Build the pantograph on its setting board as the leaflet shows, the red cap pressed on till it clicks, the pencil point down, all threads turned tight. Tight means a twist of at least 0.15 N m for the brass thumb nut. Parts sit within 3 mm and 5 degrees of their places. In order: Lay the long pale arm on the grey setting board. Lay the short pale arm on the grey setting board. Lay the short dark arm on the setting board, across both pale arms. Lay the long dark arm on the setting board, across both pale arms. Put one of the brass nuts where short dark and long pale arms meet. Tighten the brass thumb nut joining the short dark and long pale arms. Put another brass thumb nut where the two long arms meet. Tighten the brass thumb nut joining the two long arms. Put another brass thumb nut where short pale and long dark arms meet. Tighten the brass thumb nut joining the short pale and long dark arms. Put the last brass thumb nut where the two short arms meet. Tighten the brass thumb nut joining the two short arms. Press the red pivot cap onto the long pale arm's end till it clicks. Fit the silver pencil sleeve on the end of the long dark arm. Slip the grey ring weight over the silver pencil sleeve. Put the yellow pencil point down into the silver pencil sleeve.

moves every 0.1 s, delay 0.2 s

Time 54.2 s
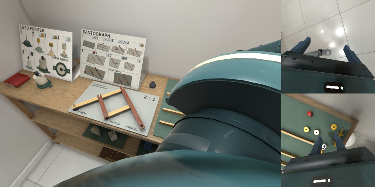C546 R599630390491596527595501530040e599529317 L426722211493583445435538565110e429607212 E452546

R502516506501500499500
R500507501
hold
hold
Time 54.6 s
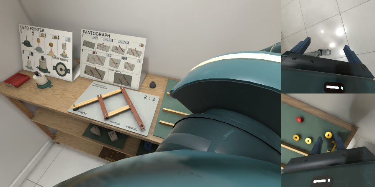C546 R601637394491596528595500531040e597535322 L426722211493583445435538565110e429607212 E452546

R500501501
R499505504
R498509508
R498512506
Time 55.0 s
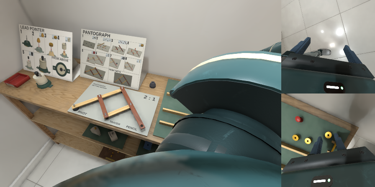C546 R601638394491596528595500530040e596536323 L426722212493583445435538565110e429607212 E452546

R500512502
R501508500
R500503500
hold
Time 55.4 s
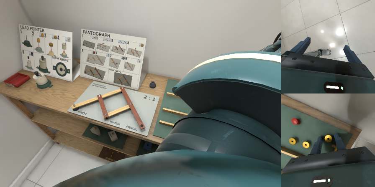C546 R600643396491596528595500531040e594539326 L426722211493583445435538565110e429607212 E452546

R500500500500500499460
R500500500
hold
hold
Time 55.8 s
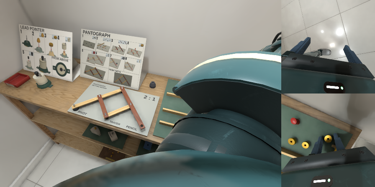C546 R600643396492596528595499531028e594539326 L426722211493583445435538565110e429607212 E452546

hold
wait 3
R498490499500498501500
R495479498500496501500
R493470497500493500500
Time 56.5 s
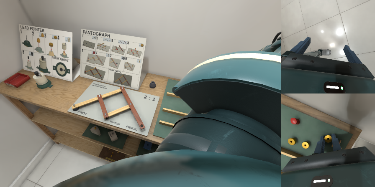C546 R600643396492596528595499531024e594539326 L426722211493583445435538565110e429607212 E452546

R490468497500491500500
R481472497500486500500
R471479497500479500500
R458485498500473500500
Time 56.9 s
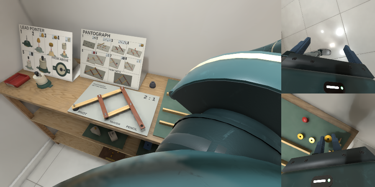C546 R597632395489596527592499539024e598533321 L426722211493583445435538565110e429607212 E452546

R450487498500469501500
R443489498500466501500
R441490498500466501500
R438490499500466500500
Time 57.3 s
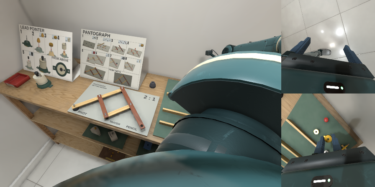C546 R579624393479596521568499573024e598531319 L426722211493583445435538565110e429607212 E452546

R437490498500466500500
R436491497500466500500
R436492497500466500500
R435493497500466501500
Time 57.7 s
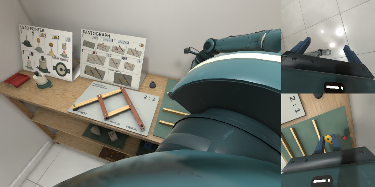C546 R553620392472596508525499597024e593534327 L426722211493583445435538565110e429607212 E452546

R434494496500467501500
R436495496500469500500
R437495495500470500500
R436495494500469500500
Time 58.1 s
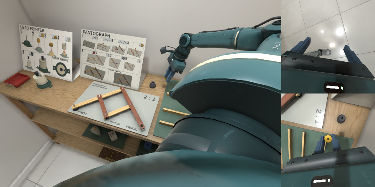C546 R526617390471595494477500597024e582539338 L426722211493583445435538565110e429607212 E452546

R436496494500470500500
R438498493501472500500
R437499492501473500500e448507521
R437500491501474500500
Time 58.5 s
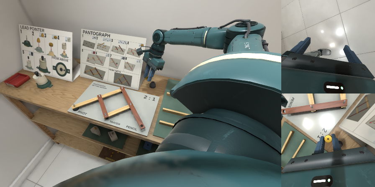C546 R500616388477595481438500579024e563545349 L426722211493583445435538565110e429607212 E452546

R436500491500474500500
R439503489500476500500
R438504487501476500500
R439507485501478500500
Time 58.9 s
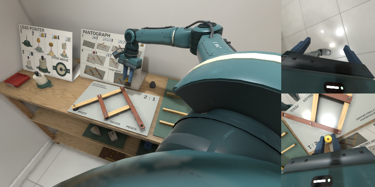C546 R474616384485595474413500550024e538548355 L426722211493583445435538565110e428607211 E452546

R441510484501480500500
R451515485501483500500e440508486
R462520487501487500500e450508483
R479521492501493501500
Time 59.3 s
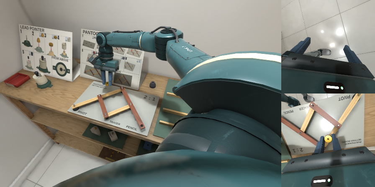C546 R449619377494596471402500521024e511552351 L426722211493583445435538565110e429607212 E452546

R492520497500497501500
R500511501
R500504500500500500500
hold
